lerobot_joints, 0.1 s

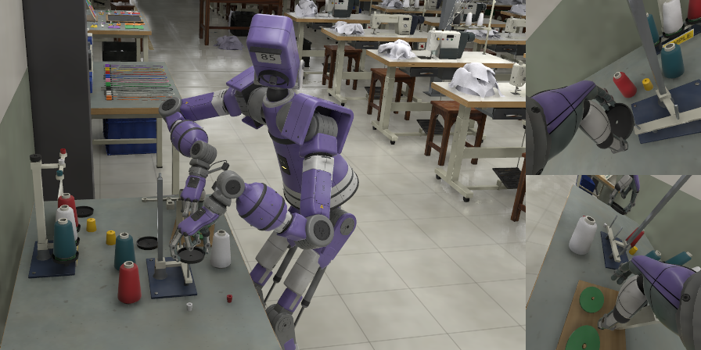R joints 90 54 -101 140 23 -59 60, 341 -65 78, 0 1 -100, 75 66 0, 78, tips 15 0 125, 24 93 125, 6 93 126, -10 40 66. L joints 44 32 -8 119 29 -92 17, 507 242 142, 0 1 -100, -100 7 0, 69, tips 15 -5 124, 24 -89 125, 6 -89 125, -10 -43 55. Torso joints 425. Base. Camera 1189 1596 985, -52 -77 -37, -84 53 6
{"right_j1.pos": 89.7, "right_j2.pos": 54.2, "right_j3.pos": -101.2, "right_j4.pos": 139.8, "right_j5.pos": 22.7, "right_j6.pos": -59.2, "right_j7.pos": 59.6, "right_grip.pos": 81, "right_thumb_x.pos": 14.7, "right_thumb_y.pos": -0.1, "right_thumb_z.pos": 124.6, "right_index_x.pos": 24.0, "right_index_y.pos": 93.0, "right_index_z.pos": 125.4, "right_middle_x.pos": 6.0, "right_middle_y.pos": 92.9, "right_middle_z.pos": 125.5, "right_ring_x.pos": -10.3, "right_ring_y.pos": 40.5, "right_ring_z.pos": 65.6, "left_j1.pos": 44.5, "left_j2.pos": 31.7, "left_j3.pos": -7.7, "left_j4.pos": 118.8, "left_j5.pos": 28.6, "left_j6.pos": -91.7, "left_j7.pos": 17.4, "left_grip.pos": 72, "left_thumb_x.pos": 15.2, "left_thumb_y.pos": -4.5, "left_thumb_z.pos": 124.4, "left_index_x.pos": 24.2, "left_index_y.pos": -88.7, "left_index_z.pos": 125.3, "left_middle_x.pos": 6.1, "left_middle_y.pos": -88.7, "left_middle_z.pos": 125.4, "left_ring_x.pos": -9.9, "left_ring_y.pos": -42.9, "left_ring_z.pos": 55.5, "t1.pos": 424.6, "forward.pos": 0.0, "left.pos": 0.0, "turn_left.pos": 0.0}

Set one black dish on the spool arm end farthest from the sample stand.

{"right_j1.pos": 89.8, "right_j2.pos": 54.2, "right_j3.pos": -101.1, "right_j4.pos": 139.8, "right_j5.pos": 22.9, "right_j6.pos": -59.3, "right_j7.pos": 59.7, "right_grip.pos": 81, "right_thumb_x.pos": 14.8, "right_thumb_y.pos": 0.0, "right_thumb_z.pos": 124.6, "right_index_x.pos": 23.9, "right_index_y.pos": 93.1, "right_index_z.pos": 125.4, "right_middle_x.pos": 6.0, "right_middle_y.pos": 93.1, "right_middle_z.pos": 125.6, "right_ring_x.pos": -10.4, "right_ring_y.pos": 41.2, "right_ring_z.pos": 64.9, "left_j1.pos": 44.5, "left_j2.pos": 31.4, "left_j3.pos": -8.1, "left_j4.pos": 119.1, "left_j5.pos": 28.2, "left_j6.pos": -91.9, "left_j7.pos": 17.8, "left_grip.pos": 57, "left_thumb_x.pos": 16.1, "left_thumb_y.pos": -20.3, "left_thumb_z.pos": 124.3, "left_index_x.pos": 23.5, "left_index_y.pos": -81.6, "left_index_z.pos": 125.4, "left_middle_x.pos": 6.1, "left_middle_y.pos": -80.3, "left_middle_z.pos": 124.8, "left_ring_x.pos": -9.9, "left_ring_y.pos": -43.0, "left_ring_z.pos": 55.4, "t1.pos": 424.6, "forward.pos": -0.2, "left.pos": -0.2, "turn_left.pos": 0.0}
